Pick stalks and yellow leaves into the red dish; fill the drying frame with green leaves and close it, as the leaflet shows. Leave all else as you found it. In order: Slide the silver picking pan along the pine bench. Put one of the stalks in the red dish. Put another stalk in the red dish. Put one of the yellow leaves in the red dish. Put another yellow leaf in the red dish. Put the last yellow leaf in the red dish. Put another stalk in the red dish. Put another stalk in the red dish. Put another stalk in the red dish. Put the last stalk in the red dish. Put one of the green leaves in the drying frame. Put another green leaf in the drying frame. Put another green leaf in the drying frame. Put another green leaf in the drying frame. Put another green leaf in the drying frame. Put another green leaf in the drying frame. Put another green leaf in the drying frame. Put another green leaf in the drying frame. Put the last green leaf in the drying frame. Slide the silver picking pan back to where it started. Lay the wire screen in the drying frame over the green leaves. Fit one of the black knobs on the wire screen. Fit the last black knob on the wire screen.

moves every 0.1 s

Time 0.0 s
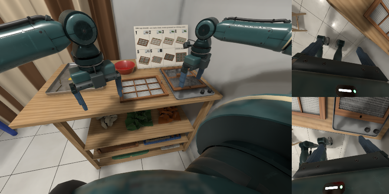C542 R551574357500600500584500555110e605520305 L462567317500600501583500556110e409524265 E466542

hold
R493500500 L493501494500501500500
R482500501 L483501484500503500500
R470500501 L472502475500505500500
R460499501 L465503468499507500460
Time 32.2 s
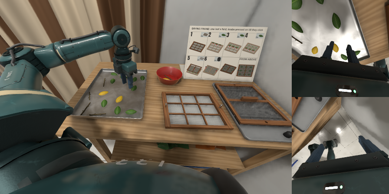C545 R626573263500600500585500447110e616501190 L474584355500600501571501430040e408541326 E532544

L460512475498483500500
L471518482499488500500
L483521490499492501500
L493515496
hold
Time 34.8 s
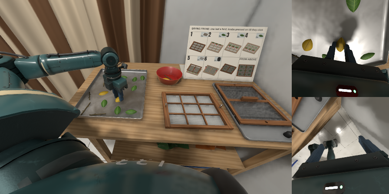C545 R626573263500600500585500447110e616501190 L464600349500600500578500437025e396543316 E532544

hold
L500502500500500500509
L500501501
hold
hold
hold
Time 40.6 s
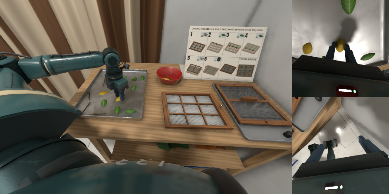C545 R626573263500600500585500447110e616501190 L465601351500600501574501433029e397543317 E532544

L499497500
hold
hold
hold
L499499499500507500512
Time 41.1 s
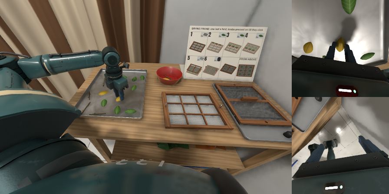C545 R626573263500600500585500447110e616501190 L465600351499600501574501433028e397543317 E532544

L498500498500514500500
L499503499500511500500
L500505500
L500504500
hold
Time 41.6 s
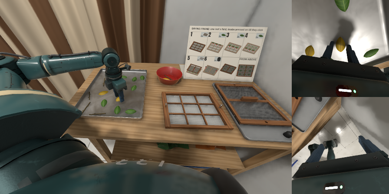C545 R626573263500600500585500447110e616501190 L464601350500600501564501424040e397543317 E532544

hold
hold
L500502500499500500488
hold
hold
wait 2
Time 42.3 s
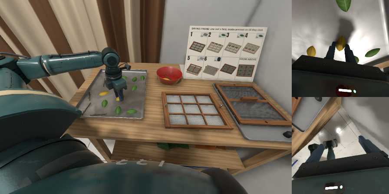C545 R626573263500600500585500447110e616501190 L464601350500600500564500423028e397543317 E532544

hold
hold
L500499499
L500496499
hold
hold
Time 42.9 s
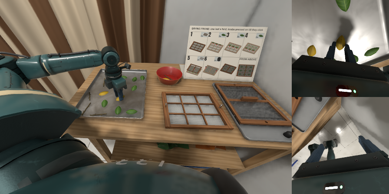C545 R626573263500600500585500447110e616501190 L464600350500600500564500424028e397543317 E532544

hold
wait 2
L501500502500482500512
L503501503500468500500
L502504502500476500500
L501505501500491500500
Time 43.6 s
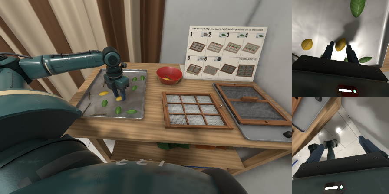C545 R626573263500600500585500447110e616501190 L465601351500600500585500447040e398544317 E532544

L500504500
L500502500500500500488
hold
hold
hold
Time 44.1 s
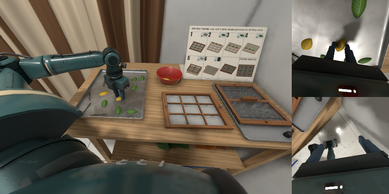C545 R626573263500600500585500447110e616501190 L465601351500600500585500448029e398544317 E532544

hold
L500499500
L500497500
L500497500
hold
L500499500
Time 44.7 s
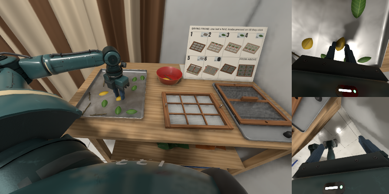C545 R626573263500600500585500447110e616501190 L465600351500600500585500448028e398544317 E532544

hold
hold
hold
L499501498500508500512
L498502497500515500500
L498502498500511500500
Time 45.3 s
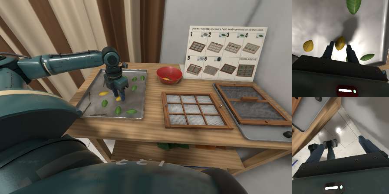C545 R626573263500600500585500447110e616501190 L464600350500600500578500437040e397544317 E532544

hold
hold
L500500500500500500487
hold
hold
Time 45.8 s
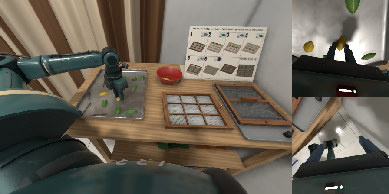C545 R626573263500600500585500447110e616501190 L464601350500600500577500436027e397544317 E532544

hold
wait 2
L500498500500500500513
L500496500
L500496500
hold
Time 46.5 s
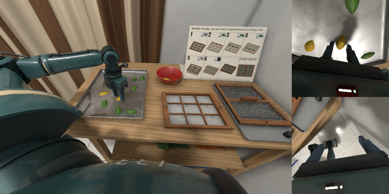C545 R626573263500600500585500447110e616501190 L464599350500600500577500436040e397543317 E532544

hold
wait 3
L502502502500514500500
L503504503500527500500
L503506503500520500500
L501506501
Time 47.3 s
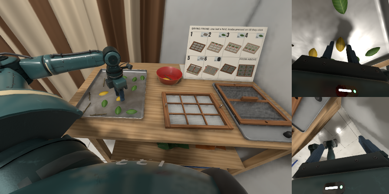C545 R626573263500600500585500447110e616501190 L465601351500600500559500419040e398544318 E532544

L500504500500501500500
hold
hold
L500503500500500500500
L500503500500500500488
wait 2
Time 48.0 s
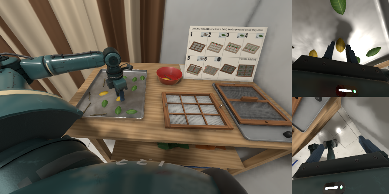C545 R626573263500600500585500447110e616501190 L465601351500600501557501418031e398544318 E532544

L499503500
L499502500
L499500500
L499497500
L499496500
hold
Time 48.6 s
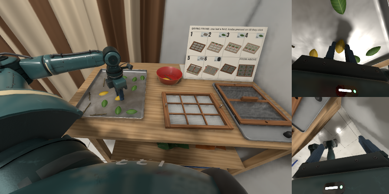C545 R626573263500600500585500447110e616501190 L465600351500600501558501418029e398544317 E532544

hold
hold
L501487500500500500495
L504473502
L515468508
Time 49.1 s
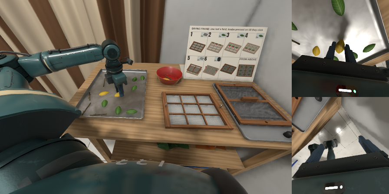C545 R626573263500600500585500447110e616501190 L466593352500600501558501418028e398543318 E532544

L527473515
L538484521
L544494525501500500500e543501529
L545500525
L546500525
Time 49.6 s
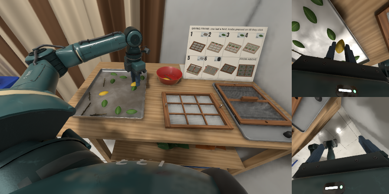C545 R626573263501600500585500447110e616501190 L486586362500600500558500418028e418544332 E532544

L546501525
L546501526
L546500526502500499500
L547500526
L546500527
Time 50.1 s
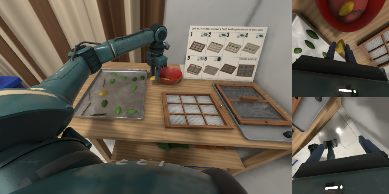C545 R626573263501600500585500447110e616501190 L513586377500600500558500418028e446544339 E532544

L545502526
L542509524
L537516522
L523523514502500499500
L510526507502500499510
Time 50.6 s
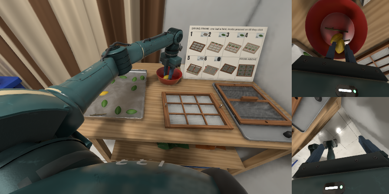C545 R626573263500600500585500447110e616501190 L531594386501600501558500418028e474544337 E532544

L501519503501500499508
hold
hold
hold
hold
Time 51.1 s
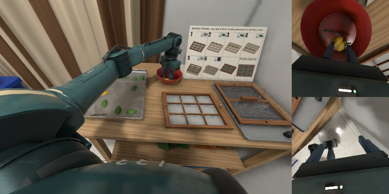C545 R626573263500600500585500447110e616501190 L531597387501600501558500418036e474546336 E532544

L497488500e496492502
L492476498e489486505
L477476493500499500500
L461485488499499501504
L452493486499499500500
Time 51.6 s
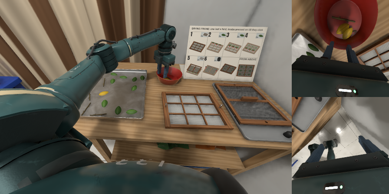C545 R626573263500600500585500447110e616501190 L519588384501600502558501419040e461543339 E532544

L450497485499499500500
L449499485499498500500
L450501484
L450501484499499501500
L450501485499499501500e452498486
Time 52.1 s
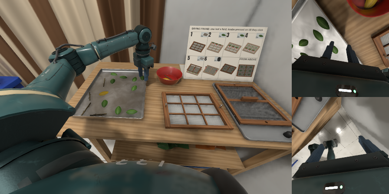C545 R626573263500600500585500447110e616501190 L492588376500600502560501420040e431545337 E532544

L449500485499498500500
L449500485499498500500
L450500485
L451500486499499500500
L450501485498498500500
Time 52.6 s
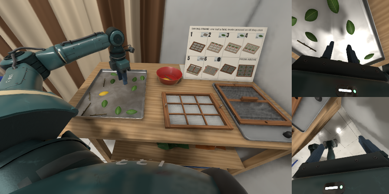C545 R626573263500600500585500447110e616501190 L465588368501600501563500422040e407544325 E532544

L451501485
L452502486
L455504487500499501500
L465510490
L477514493
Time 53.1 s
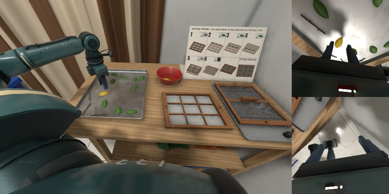C545 R626573263500600500585500447110e616501190 L443591361500600501564501423040e390540309 E532544

L489510497
L496504499
hold
hold
L499512499
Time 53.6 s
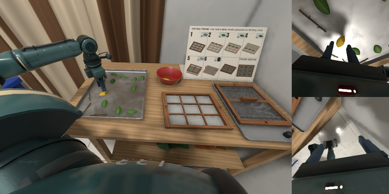C545 R626573263500600500585500447110e616501190 L441593361500600501564501423040e389539307 E532544

L499523498500501500500
L499521498
L499512500
L500506500
L500505500
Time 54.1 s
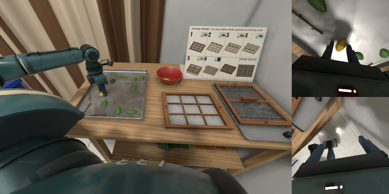C545 R626573263500600500585500447110e616501190 L440601360500600500563501422040e388540306 E532544

hold
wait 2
L500502500500500500488
hold
L500499500
L500496501
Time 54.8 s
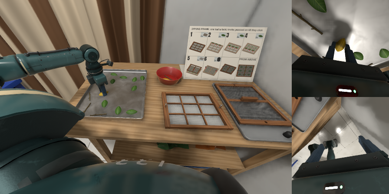C545 R626573263500600500585500447110e616501190 L440601360500600501563501422029e388540306 E532544

L500497500500500500497
L500498500500500500490
hold
L500501500500500500509
hold
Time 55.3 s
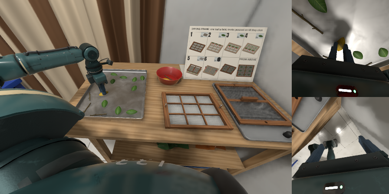C545 R626573263500600500585500447110e616501190 L441600360500600501563501422019e388539306 E532544

hold
L499501501500515500512
L498502501500528500500
L498504500500521500500
L499506499500508500500
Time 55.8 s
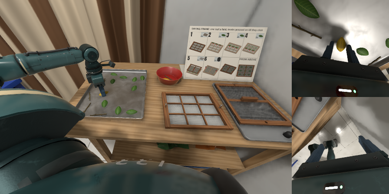C545 R626573263500600500585500447110e616501190 L440601360500600501541501409040e388539306 E532544

hold
L500504500500500500488
hold
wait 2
L499503501
L499500501
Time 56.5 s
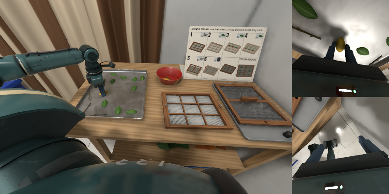C545 R626573263500600500585500447110e616501190 L440601360500600501539501408029e388539306 E532544

L499498501
L500497500
hold
hold
hold
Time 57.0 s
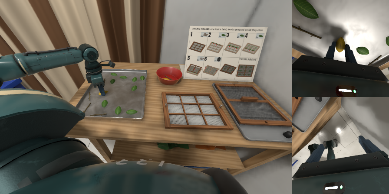C545 R626573263500600500585500447110e616501190 L440601360500600501539501408029e388539306 E532544

L502485501500500500495
L506471502
L520468506
L535473511
L546484514
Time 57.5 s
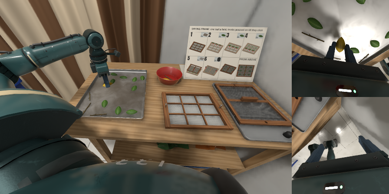C545 R626573263501600500585500447110e616501190 L451587364500600501540501408029e393541312 E532544

L551494515e535506537
L553500516
L553499516501500500500
L552501515
L553501516
